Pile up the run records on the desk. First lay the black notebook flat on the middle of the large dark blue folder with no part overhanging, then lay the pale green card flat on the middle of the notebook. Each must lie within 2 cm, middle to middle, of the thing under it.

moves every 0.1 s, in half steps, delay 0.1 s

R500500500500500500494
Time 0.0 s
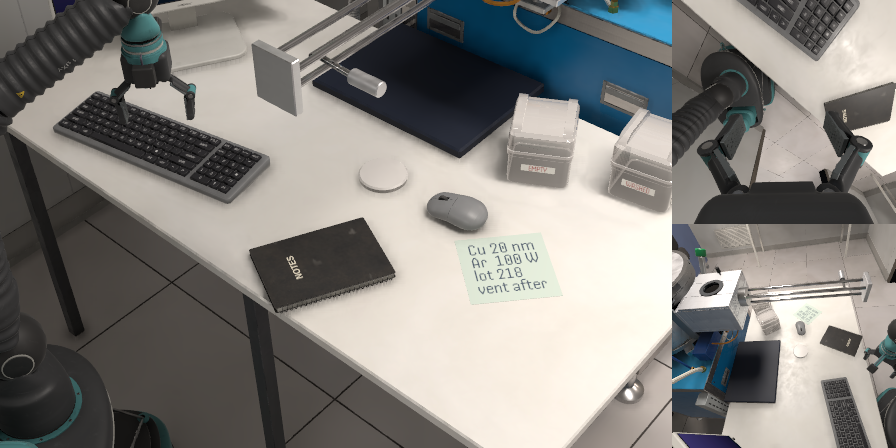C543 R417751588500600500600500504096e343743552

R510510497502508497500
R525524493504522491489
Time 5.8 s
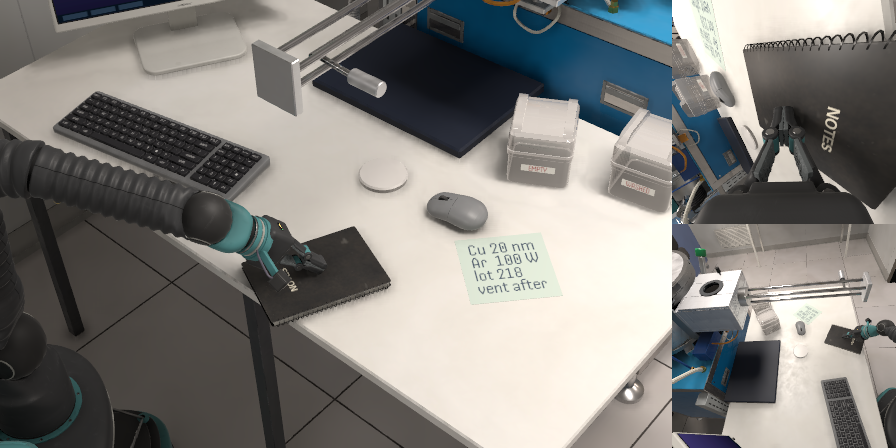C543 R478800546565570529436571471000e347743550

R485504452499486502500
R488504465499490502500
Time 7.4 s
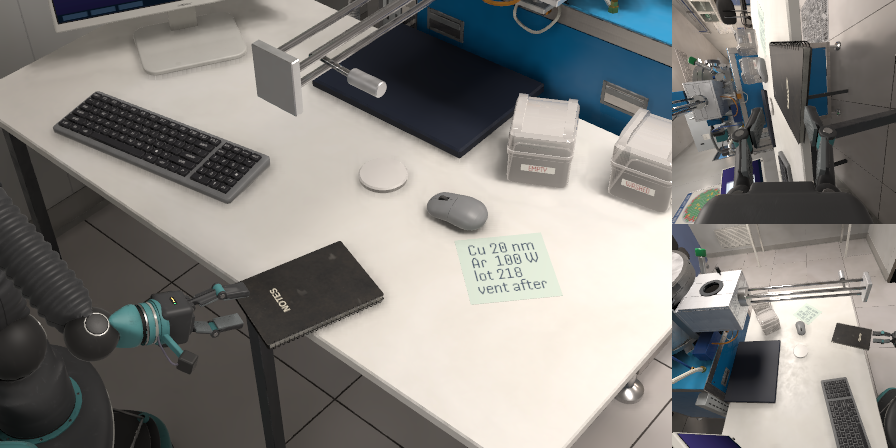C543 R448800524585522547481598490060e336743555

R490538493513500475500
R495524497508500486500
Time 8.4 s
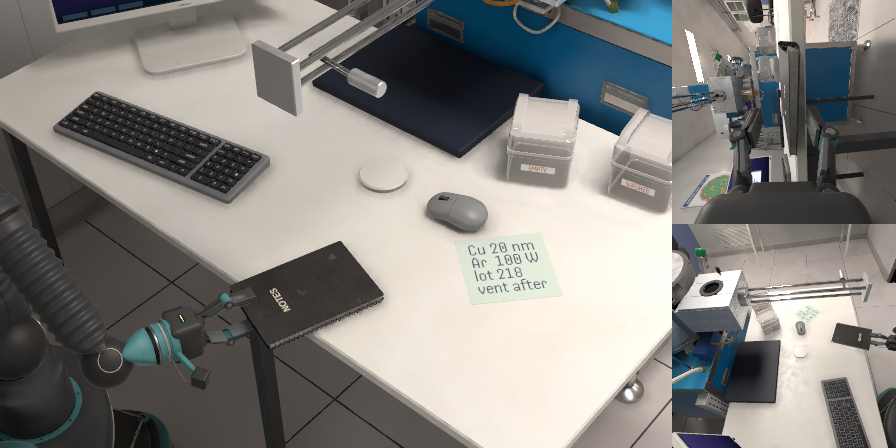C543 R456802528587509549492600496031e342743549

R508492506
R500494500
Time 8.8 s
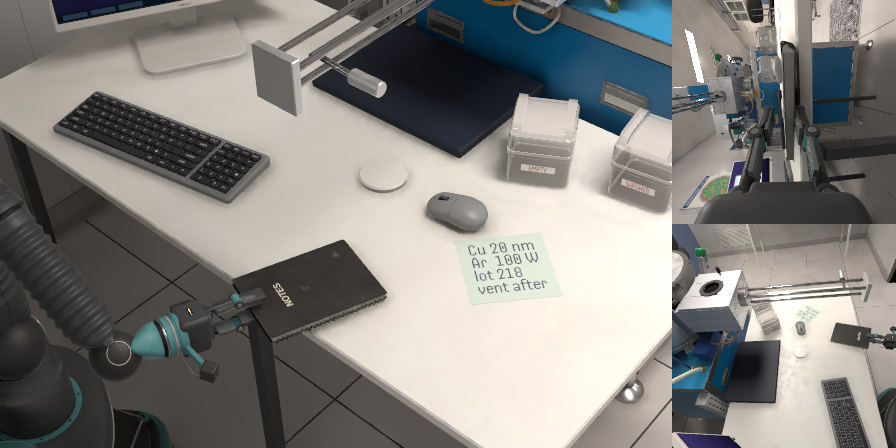C543 R456801528587509548492600496023e342743550

hold
hold
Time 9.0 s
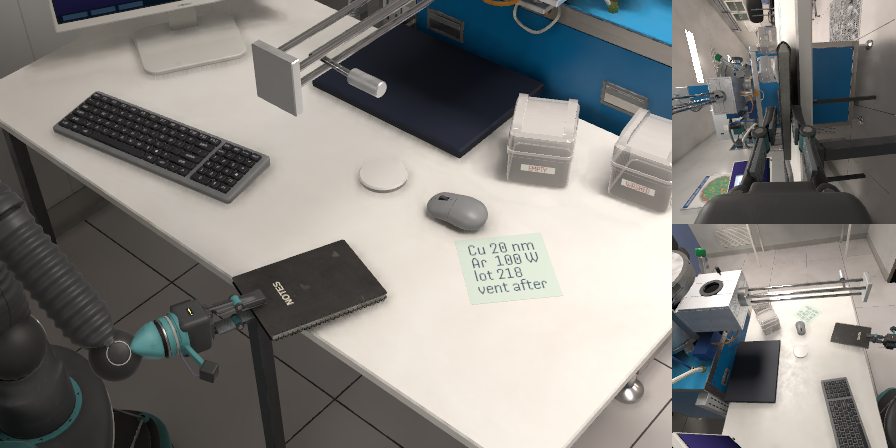C543 R456801528587509548492600496012e342743550

hold
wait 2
R508470506499500502500
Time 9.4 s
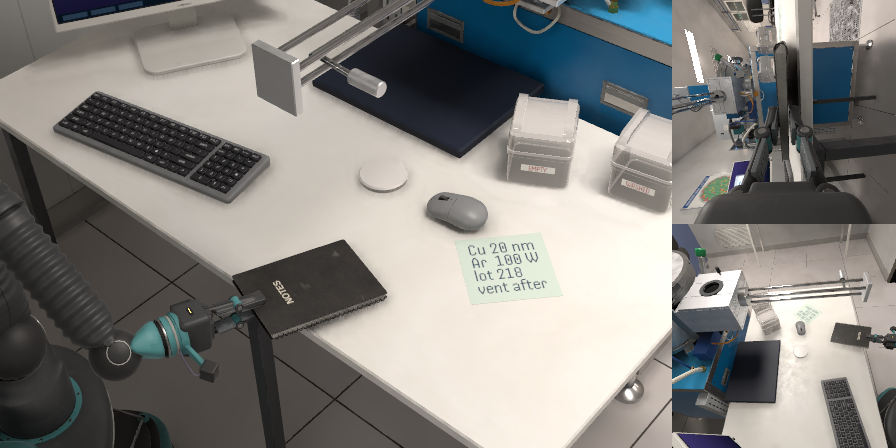C543 R456801528587509548492600496012e342743550

R518440520497500505500
R522434548497498505500
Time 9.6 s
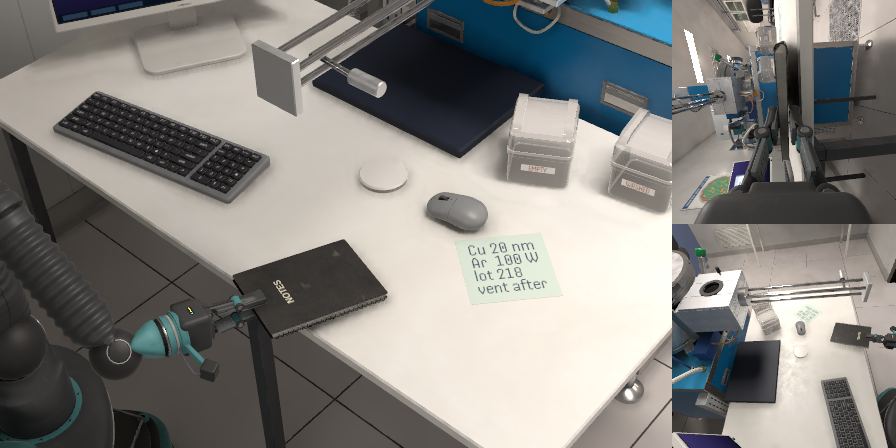C543 R457798529587511548490599495013e339743552

R524446573499496502500
R524464593499494502500
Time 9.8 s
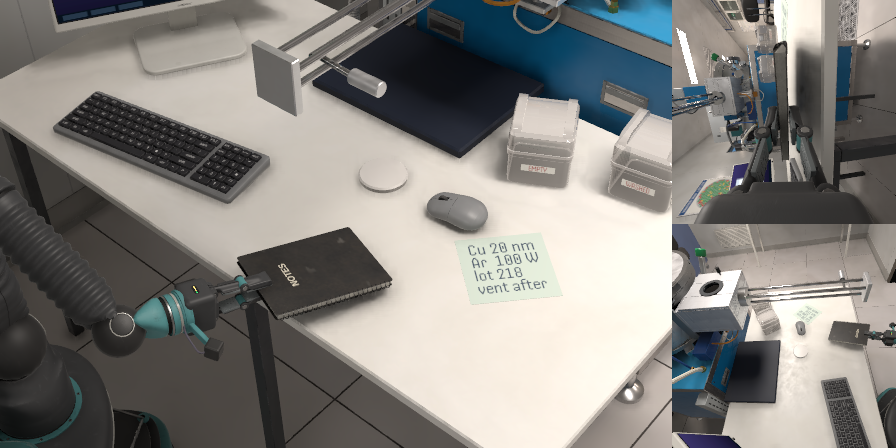C543 R461790537586514549487599493013e335743554

R523476605499492502500
R522484607500490500500
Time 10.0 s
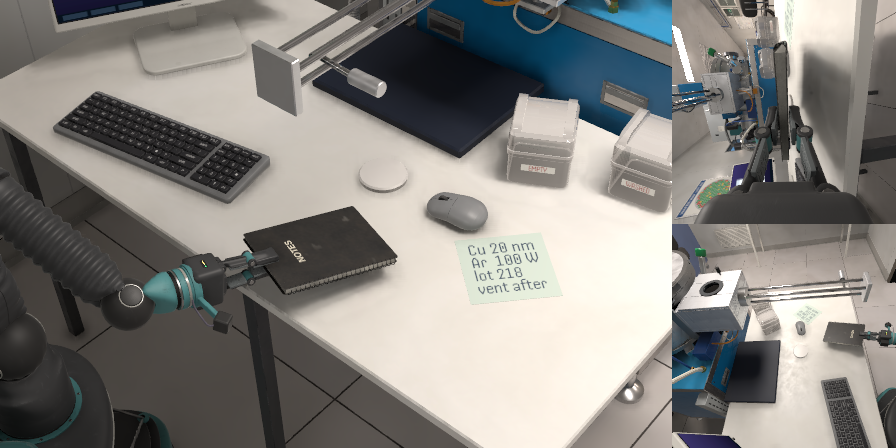C543 R463788548585516551486599491013e331743555

R522484607500490500500
R525484606500490500500
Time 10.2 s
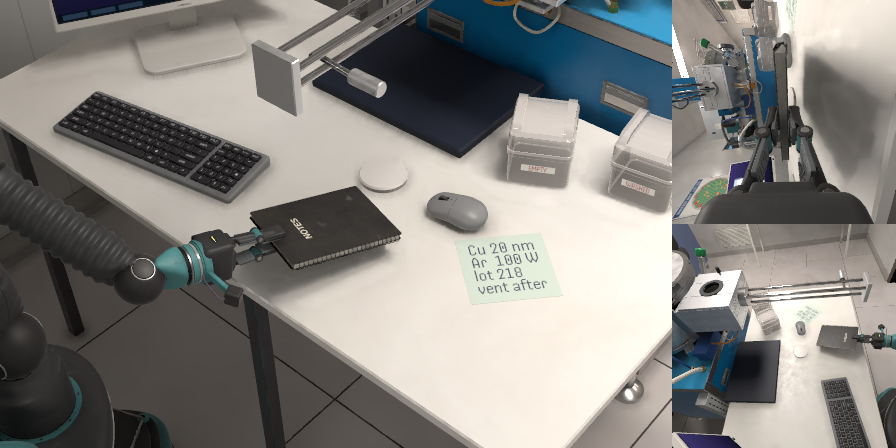C543 R466786560583517553486598490013e330743554

R528486606499490502500
R531488605499490502500
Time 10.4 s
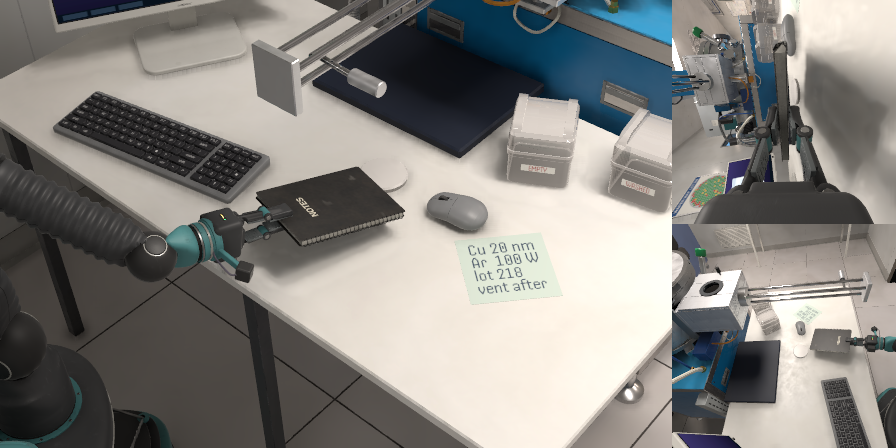C543 R468785568581518555485598490013e331743552

R534486603500490500500
R537488603500490500500
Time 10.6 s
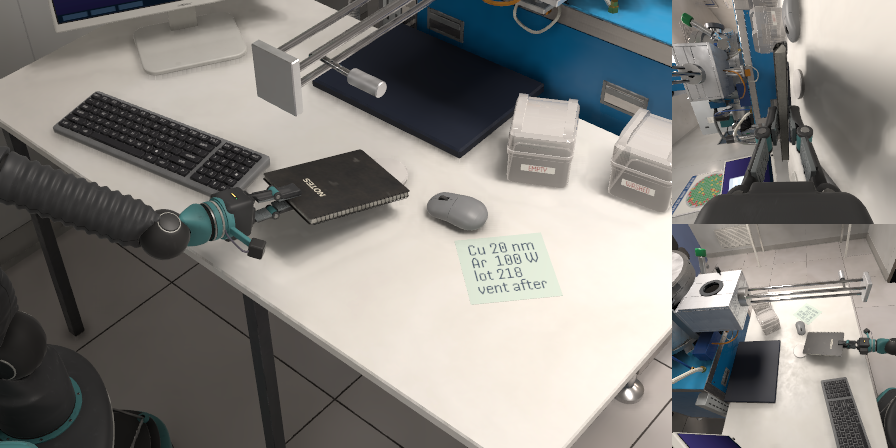C543 R472783582579520558484598488013e334743551

R541488601500492500500
R545488599500492500500
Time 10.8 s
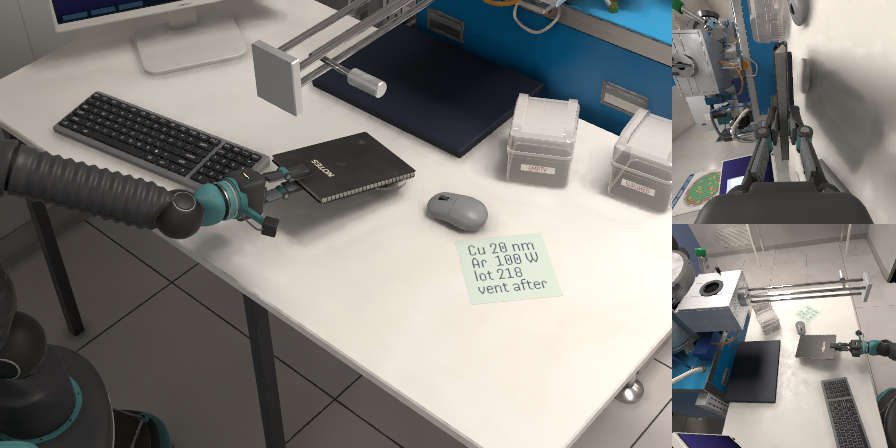C543 R476782592577521560483598487013e339743551

R548490598502490501500
R552492596500490500500
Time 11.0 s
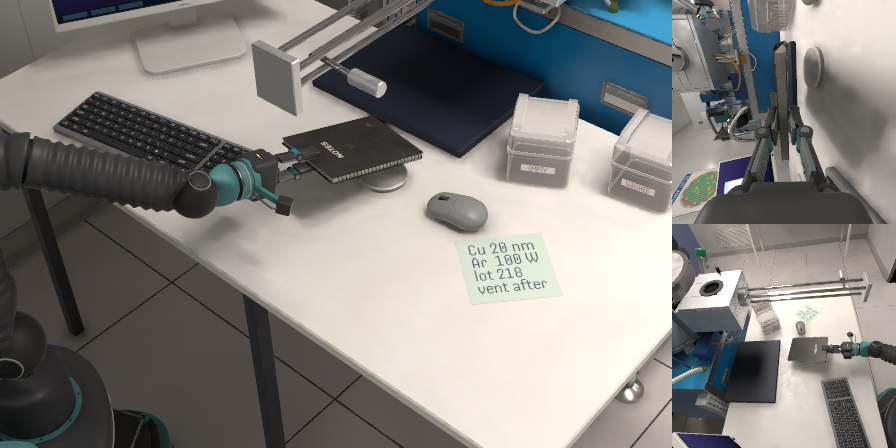C543 R481781603575522562483597486013e346743552

R555492596500492500500
R556492594500494500500
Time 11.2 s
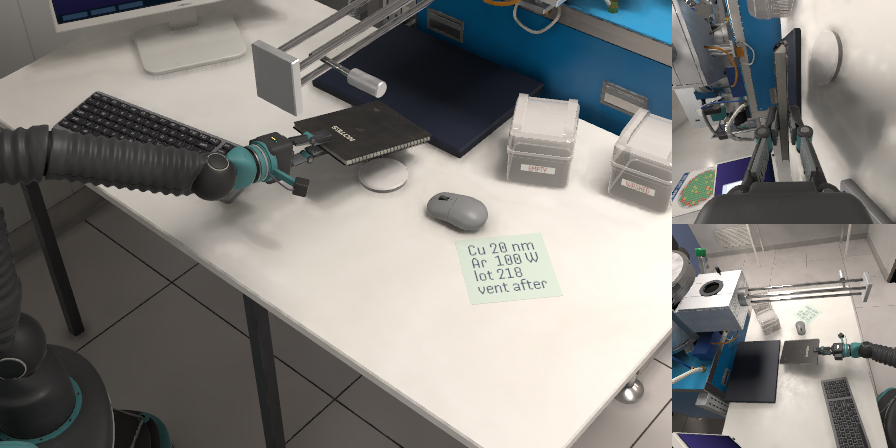C543 R487780613573523564482597485013e353744554

R557490592500492500500
R557490592500492500500
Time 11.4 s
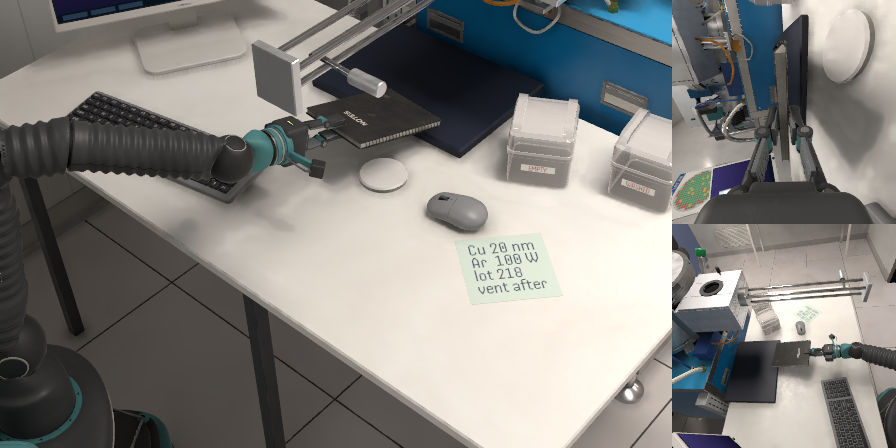C543 R491780620572524565482597484013e361745557

R557492592500492500500
R557492592500492500500
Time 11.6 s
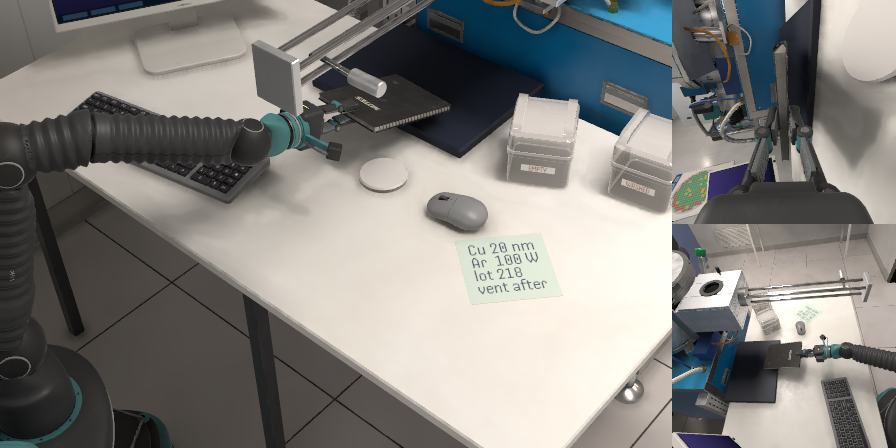C543 R499779633570526567482597482013e369747561

R559490593500492500500
R559490593500494500500
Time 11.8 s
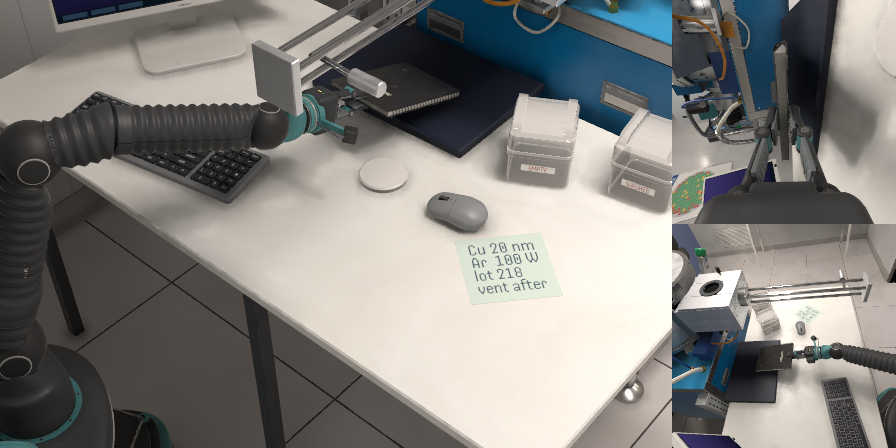C543 R505778643568527569481596481013e377750566

R557492592500494500500
R554500586501494498500
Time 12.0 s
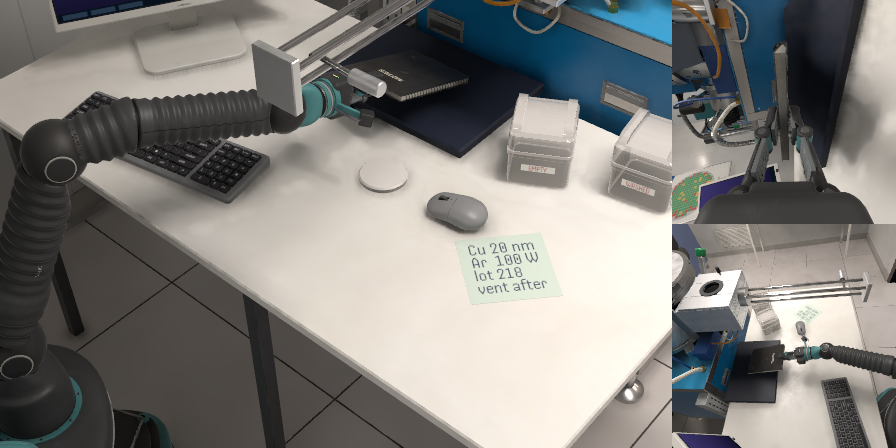C543 R510778652566528570481596480013e385755571

R550512575501494498500
R539528555
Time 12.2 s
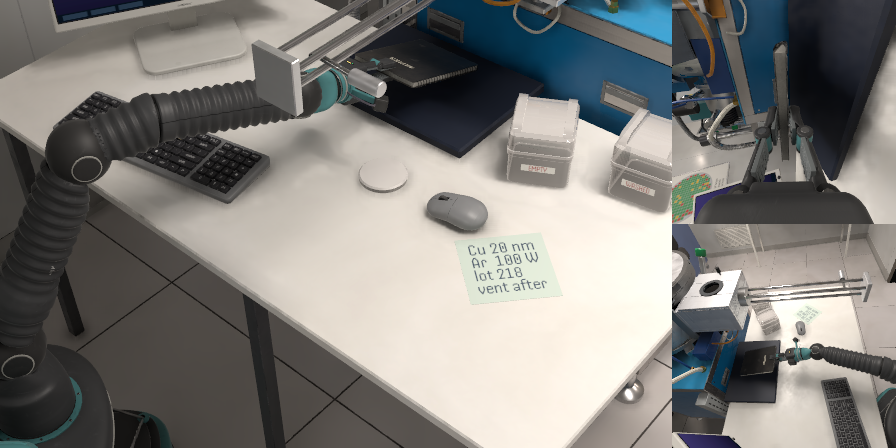C543 R515778659565528571481596479013e392760576

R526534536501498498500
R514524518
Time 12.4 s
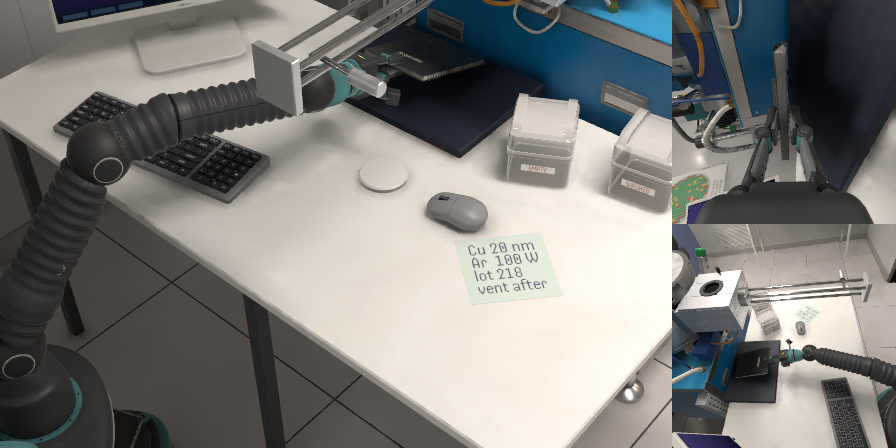C543 R518782664564528571481596479013e395763579

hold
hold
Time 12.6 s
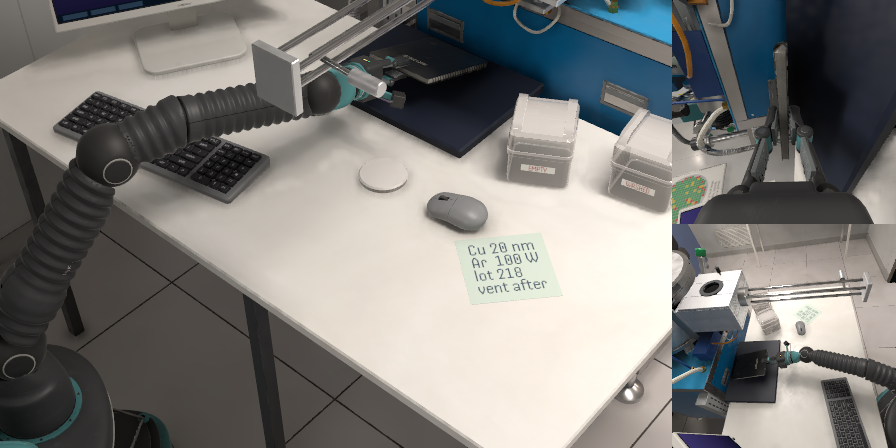C543 R519783665564528572482596479000e396764580

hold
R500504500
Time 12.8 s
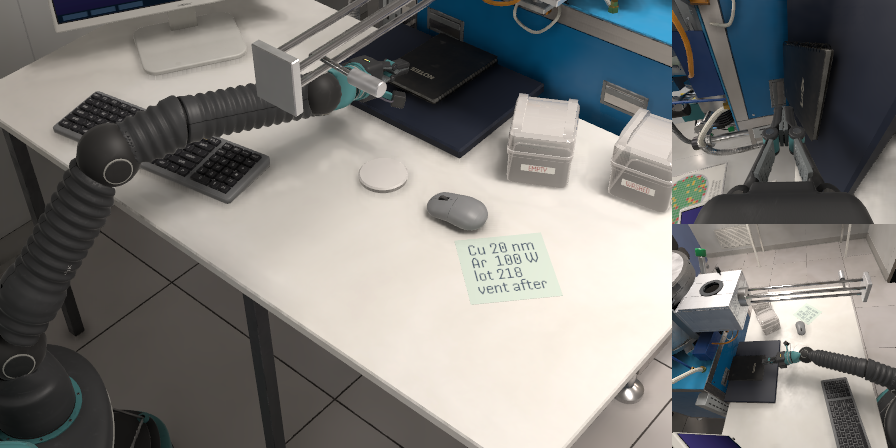C543 R519783665564527572482596480000e396764580

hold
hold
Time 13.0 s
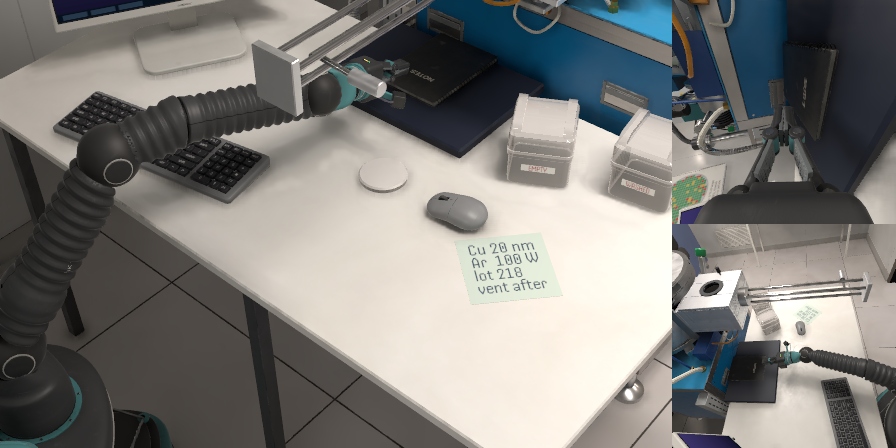C543 R519784665564527572482596479000e396764580

R510512510495504504500
R518522520490508510500
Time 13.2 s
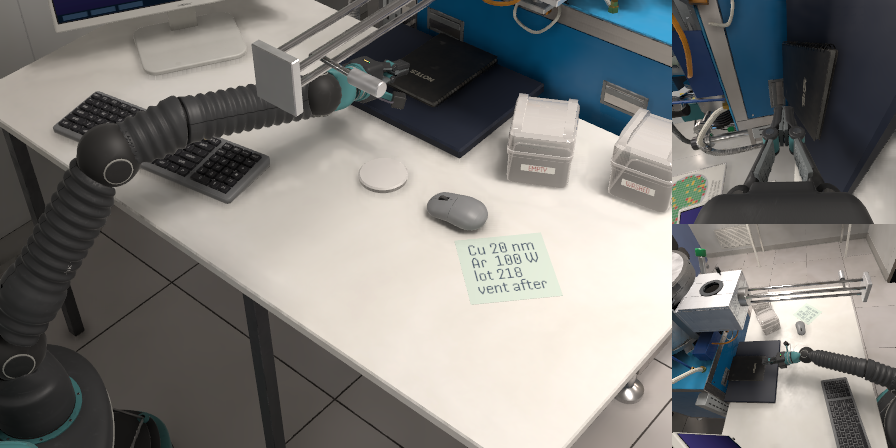C543 R520784666564529571481596478000e397764580

R523528526489508512500
R522526521490508510500
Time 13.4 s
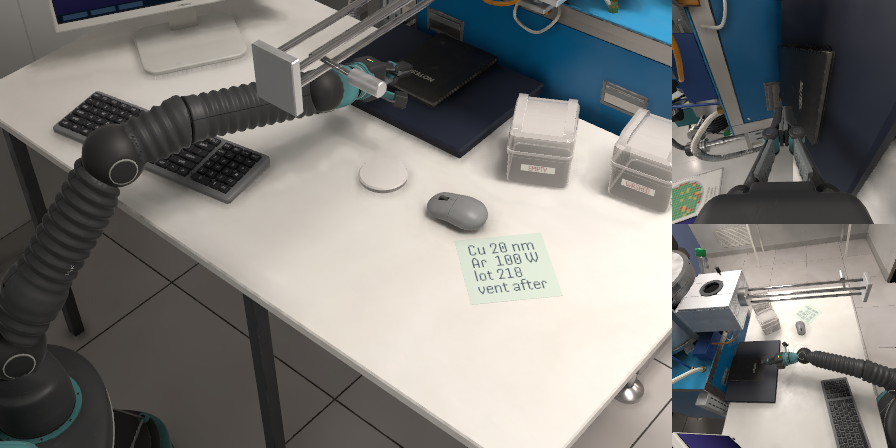C543 R522787669565535568476594475000e400768583

R520530517491508509500
R512528514493506507500
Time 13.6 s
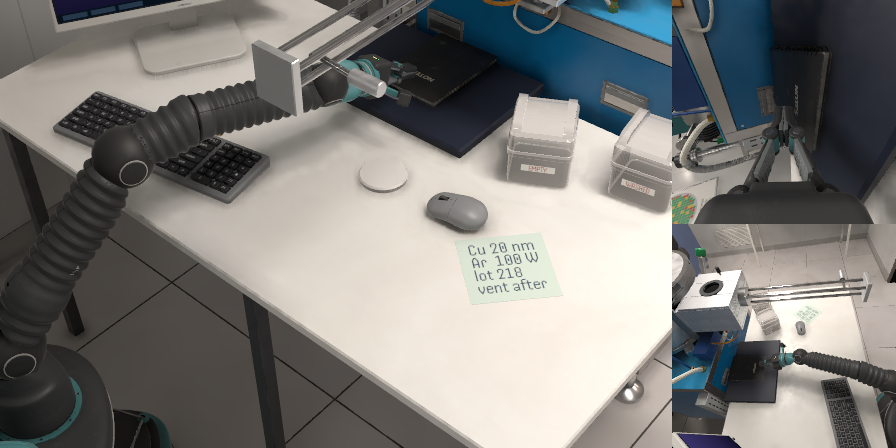C543 R524790670566538565473592473000e402771586

R509528509495504504500
R503526502
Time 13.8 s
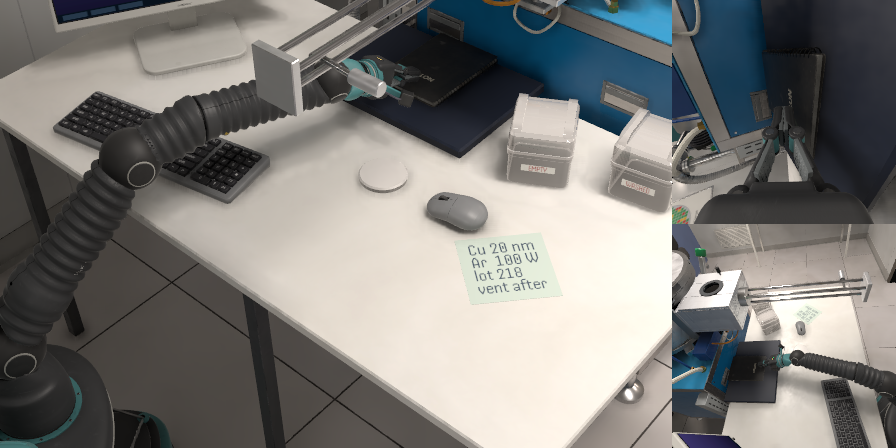C543 R526794672566542563470591471000e404772587

R495516494
R486506485
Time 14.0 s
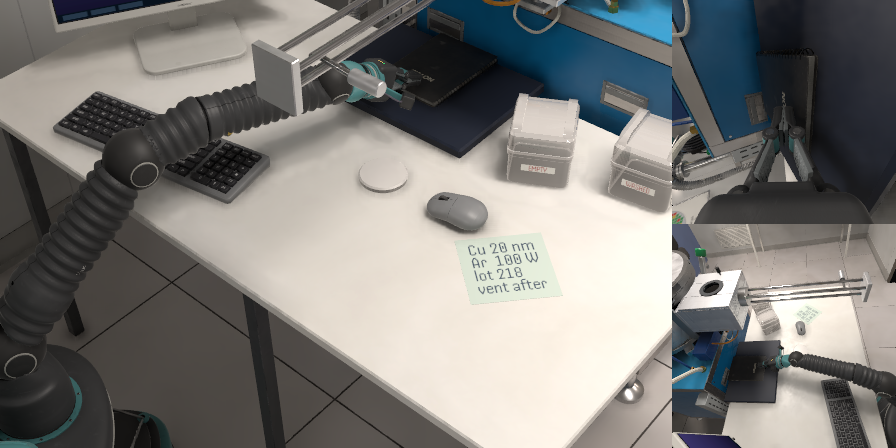C543 R525795672566541562470591471000e403772587

R480506476499500502500
R478506472
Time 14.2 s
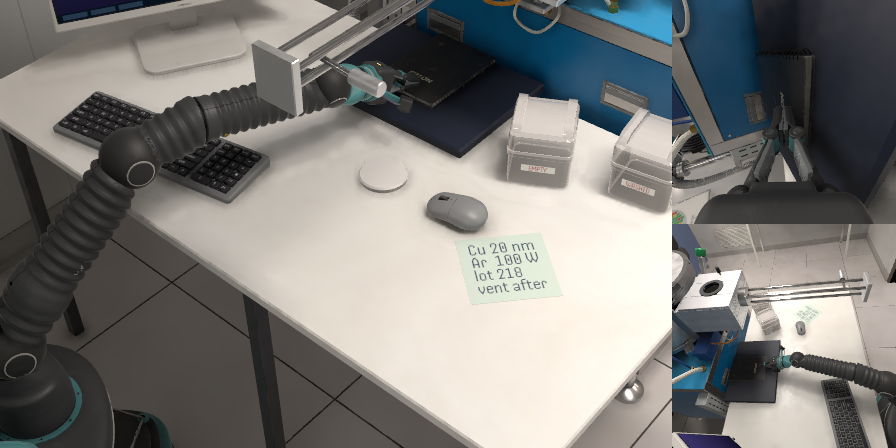C543 R523795669566541562470591472000e401769585

R478506472
R480506476
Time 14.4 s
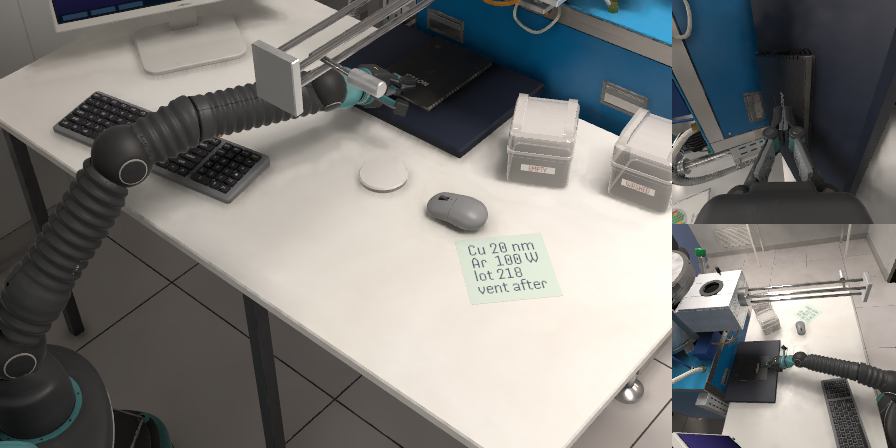C543 R521795666566541562470591472000e398767583

R486506485
hold
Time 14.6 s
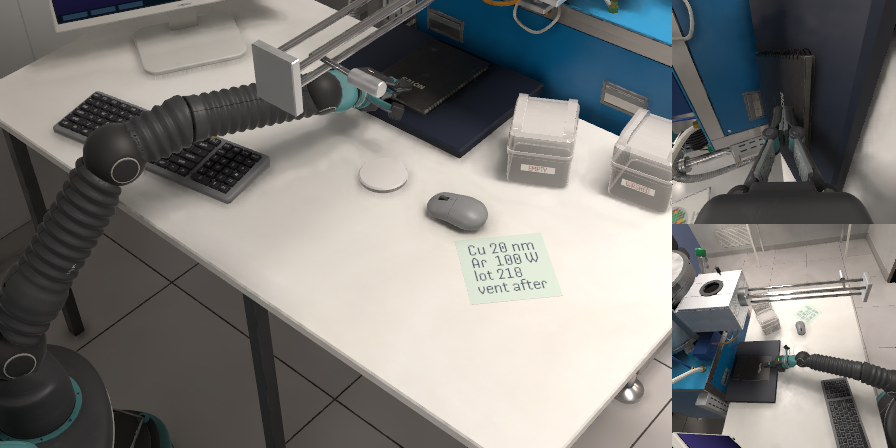C543 R520795665566541562470591471000e397765582

hold
R498506499
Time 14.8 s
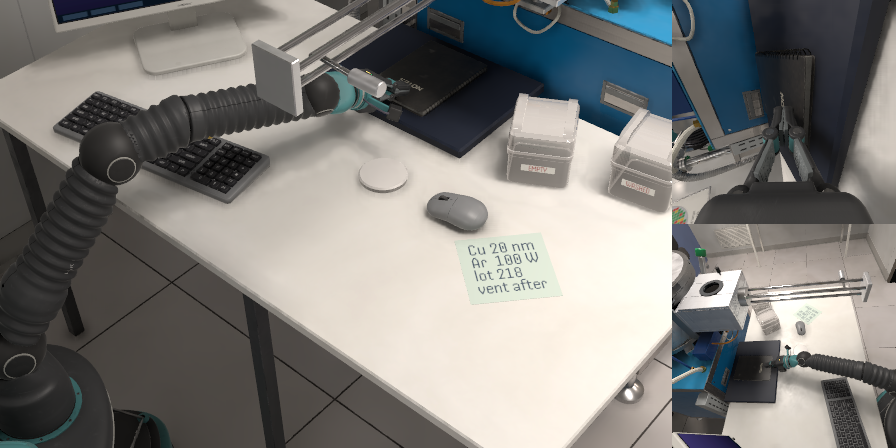C543 R520795665566541562470591471000e397765582

hold
R495492494
R485470487
R483450466499502502500
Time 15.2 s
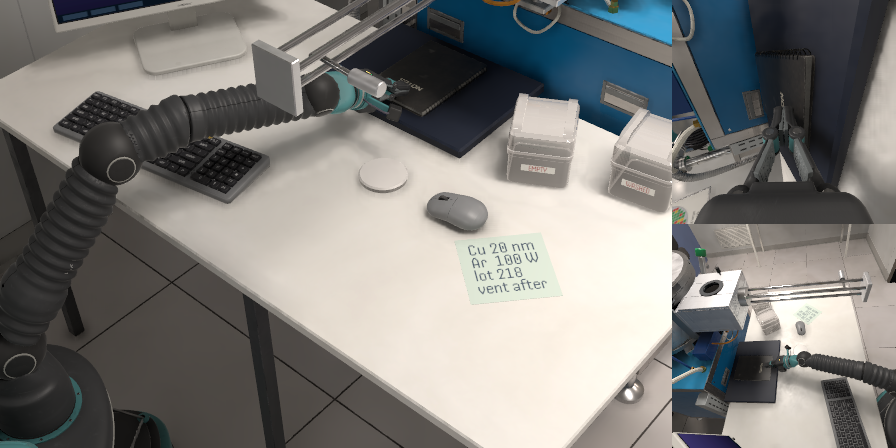C543 R518793663566542562470591471000e395764581

R489454440499506502500
R506470419499510502500
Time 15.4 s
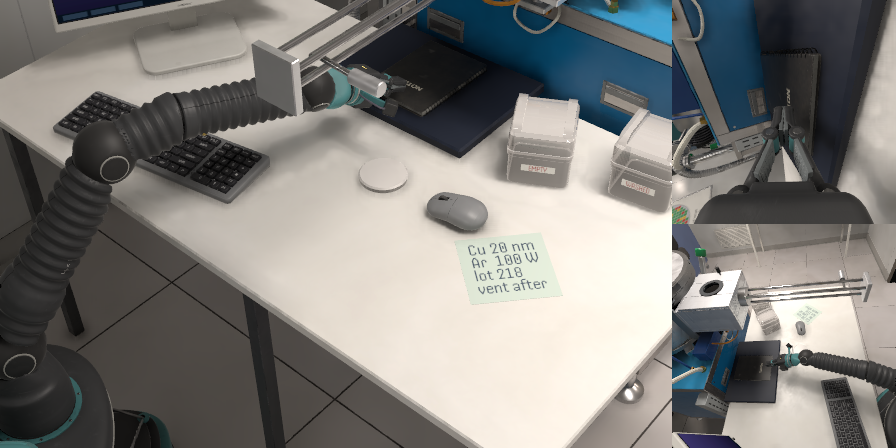C543 R517788657567542561469591471000e392761578

R526488408498512503500
R544500404497516505500
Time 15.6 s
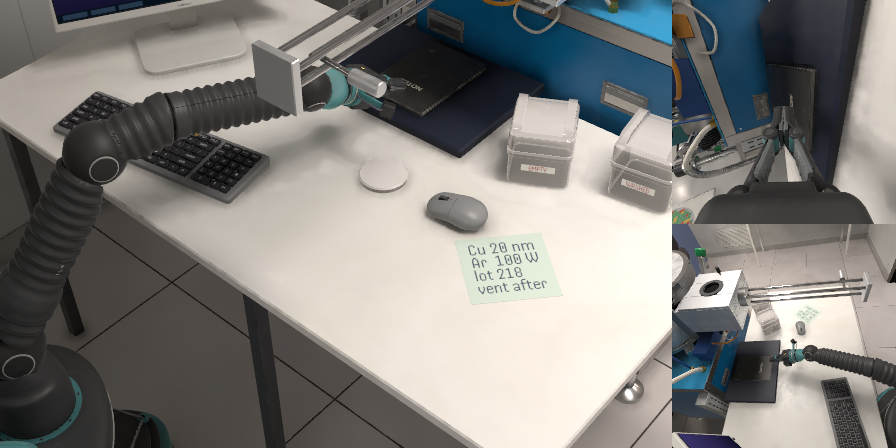C543 R520786648569544558467590472000e392759574

R548502402497516505500
R547500403498516503500
